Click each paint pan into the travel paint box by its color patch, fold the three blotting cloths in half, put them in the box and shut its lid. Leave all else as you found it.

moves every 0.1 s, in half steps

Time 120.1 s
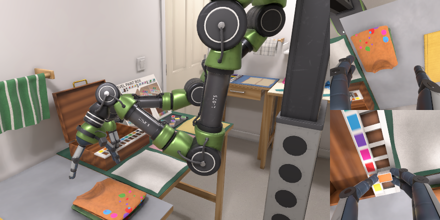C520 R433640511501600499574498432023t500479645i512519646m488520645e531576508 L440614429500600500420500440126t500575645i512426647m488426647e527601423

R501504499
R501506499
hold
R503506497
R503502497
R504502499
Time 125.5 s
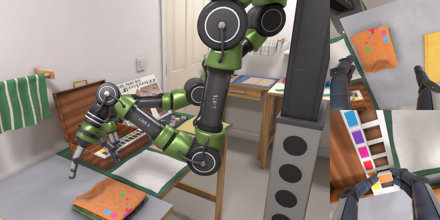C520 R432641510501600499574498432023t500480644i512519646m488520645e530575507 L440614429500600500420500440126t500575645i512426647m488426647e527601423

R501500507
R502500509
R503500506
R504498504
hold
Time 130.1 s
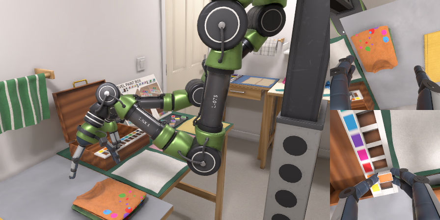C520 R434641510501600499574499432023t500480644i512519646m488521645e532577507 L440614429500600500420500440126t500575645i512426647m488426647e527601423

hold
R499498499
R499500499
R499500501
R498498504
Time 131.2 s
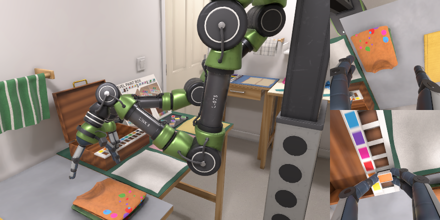C520 R432641510501600499574498432023t500480644i512519646m488521645e531575507 L440614429500600500420500440126t500575645i512426647m488426647e527601423

hold
R504504502
R503502503
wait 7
R503500503
R504498504
hold
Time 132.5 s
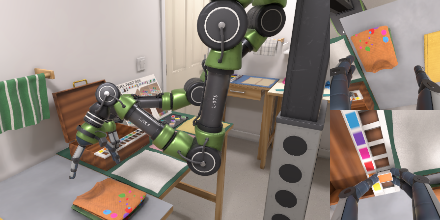C520 R432641511501600499574498432023t500479644i512519645m488520645e531575507 L440614429500600500420500440126t500575645i512426647m488426647e527601423

R504498502
hold
hold
R503498500
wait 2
Rt500509497i500491497m500493498
Rt500499500i500499500m500499500
Rt500498500i500501500m500501500
R503498500t500498500i500503500m500503500
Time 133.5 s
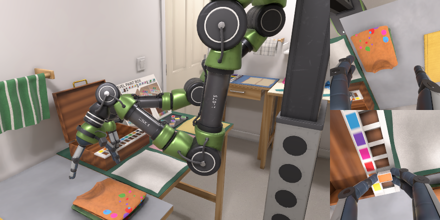C520 R432640511501600499574498432027t500477645i512520646m488521646e531576508 L440614429500600500420500440126t500575645i512426647m488426647e527601423

Rt500497500i500504500m500504500
hold
hold
Rm500500499
Rm500499500
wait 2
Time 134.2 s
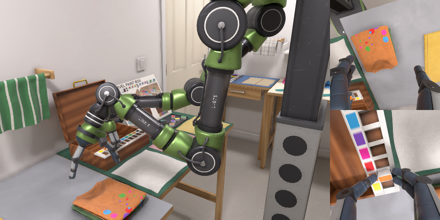C520 R432640511501600499574498432033t500474645i512524646m488524646e531576508 L440614429500600500420500440126t500575645i512426647m488426647e527601423

hold
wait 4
R501496499507494496500m500501500
R499496496516488491500
R498496491522482485500
R498496491523482484500t500499500i500502500m500501500
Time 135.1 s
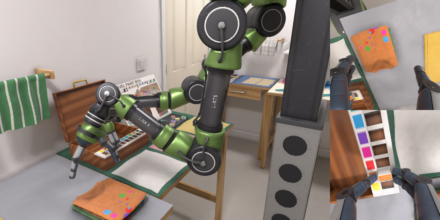C520 R432640510507600507578499437033t500474645i512524646m488525646e528573506 L440614429500600500420500440126t500575645i512426647m488426647e527601423

R498496491525482483500t500498500i500503500m500502500
R499496493525482485500m500502501
R500498494517486489500m500502501
R503502497m500502501
Rm500503501
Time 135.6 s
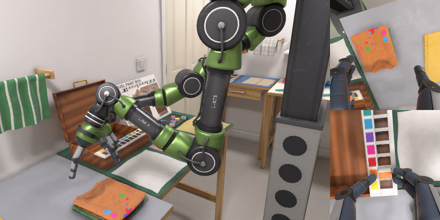C520 R431640509514597521584500445037t500472645i512527646m488525646e522565502 L440614429500600500420500440126t500575645i512426647m488426647e527601423

R504502502
Rm500504501
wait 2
Rt500504501i500496501m500497501
R504500502
hold
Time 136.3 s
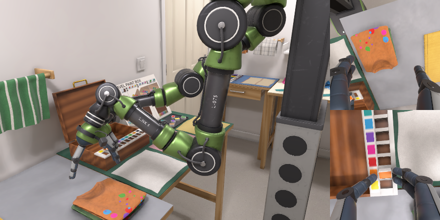C520 R431640509514597521584500445033t500475645i512525647m488525646e521564501 L440614429500600500420500440126t500575645i512426647m488426647e527601423

R504500502t500505500i500495500m500496500
Rt500505500i500494500m500495500
Rt500505500m500495500
Rt500500499i500499500m500495500
Rt500499499m500495500
Rt500505498i500495498m500498499
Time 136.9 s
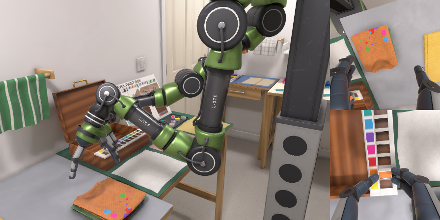C520 R431640509514597521584500445027t500477645i512522647m488521647e521564501 L440614429500600500420500440126t500575645i512426647m488426647e527601423

Rt500510497i500492497m500496498
Rt500514496i500489497m500493498
Rt500513496i500489497m500492498
Rm500492498
Ri500488496
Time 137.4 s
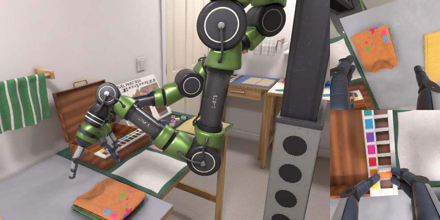C520 R431640509514597521584500445023t500481645i512521647m488519646e521564501 L440614429500600500420500440126t500575645i512426647m488426647e527601423

hold
hold
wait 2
R506500503496502504500
R507498505488502508500
R507496507480502513500
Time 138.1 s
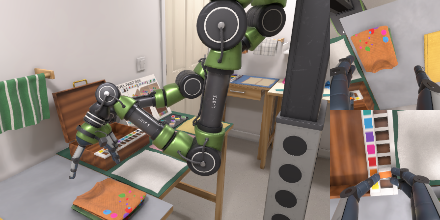C520 R431640509513597520583500445022t500481645i512521647m488517646e523567502 L440614429500600500420500440126t500575645i512426647m488426647e527601423

R508496509475502515500i500487496m500497499
R508494509474504516500
R510496507472504517500m500501500
R510496507472504517500
R510498507472502517500
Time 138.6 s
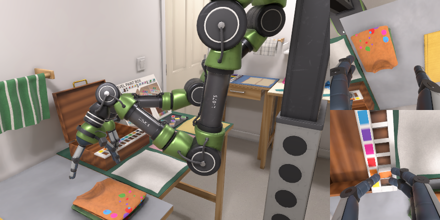C520 R432639510501600501582499443020t500481645i512521647m488515644e532577508 L440614430500600500420500440126t500575645i512426647m488426647e527601423

R508500506478502515500
R507500505
hold
hold
R504502502499500501500
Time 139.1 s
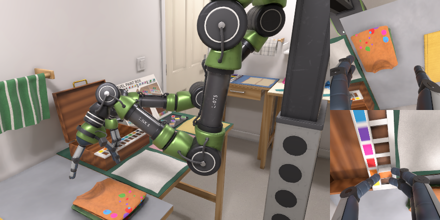C520 R432639511495599491582499442020t500481645i512521647m488515644e536580510 L440614429500600500420500440126t500575645i512426647m488426647e527601423

hold
hold
hold
R503502500500502500500
R503502500500504500500
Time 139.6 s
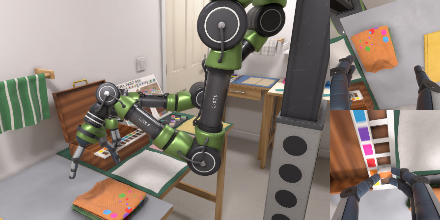C520 R432639511494599491581499442020t500481645i512521647m488515644e536581510 L440614429500600500420500440126t500575645i512426647m488426647e527601423

R503502500500508500500
R503502500500510500500
R503502497500510500500
R503502497500510500500
R503502497500508500500m500497499
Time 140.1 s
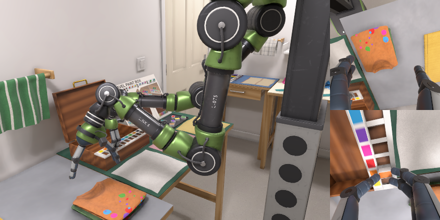C520 R432639511494599491578499437020t500481645i512521647m488515644e536580510 L440614429500600500420500440126t500575645i512426647m488426647e527601423

hold
R503504497
hold
hold
hold
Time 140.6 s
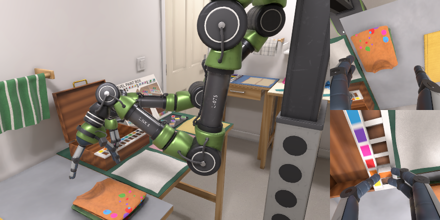C520 R432639511494599492576499436019t500481645i512521646m488512643e535580510 L440614429500600500420500440126t500575645i512426647m488426647e527601423

R503500500
R503498500
hold
hold
R501498499
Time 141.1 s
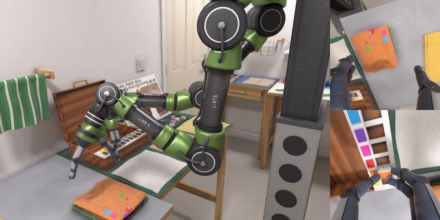C520 R432639511494599492576499436019t500481645i512521647m488512643e535580510 L440614429500600500420500440126t500575645i512426647m488426647e527601423

R500498497
hold
hold
hold
hold
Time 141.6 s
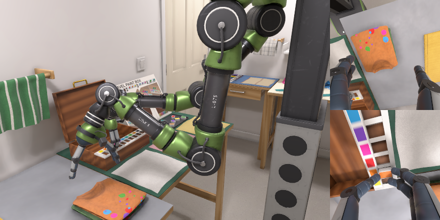C520 R432639510494599491576499435018t500481645i512522647m488512643e535580509 L440614429500600500420500440126t500575645i512426647m488426647e527601423

hold
hold
R503498500500498500500
R503498500500496500500
hold
hold
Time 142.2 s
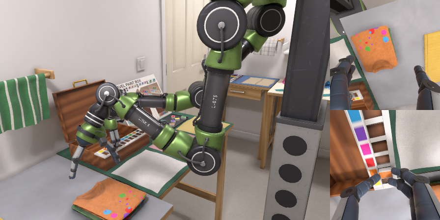C520 R432639510494599491577499437018t500481645i512522647m488512643e535580509 L440614429500600500420500440126t500575645i512426647m488426647e527601423

R504500502
R504502502
hold
R503504500
R503504500
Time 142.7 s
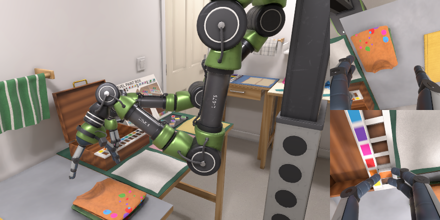C520 R432639510494599491578499437019t500481645i512522647m488512643e535580510 L440614429500600500420500440126t500575645i512426647m488426647e527601423

R503504500
hold
R504504502
R504506502
hold
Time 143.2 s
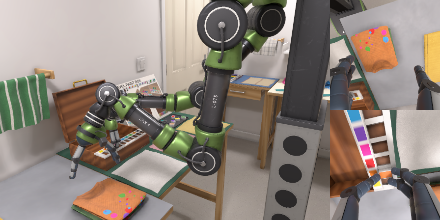C520 R432640510494599491578499437018t500481645i512522647m488512643e535580510 L440614429500600500420500440126t500575645i512426647m488426647e527601423

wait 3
R503502500t500505499i500493498
Rt500499500i500499500
R503500500t500498500i500501500m500502500
Rt500497500i500503500m500503500
Rt500497500i500504500m500505501
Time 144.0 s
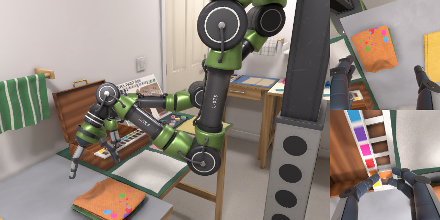C520 R432640510494599491577499437022t500479645i512524647m488513643e535580510 L440614429500600500420500440126t500575645i512426647m488426647e527601423

Rt500497500i500504500m500505501
Ri500502500m500505501
R504498502
Rt500499500m500502500
Rm500500499
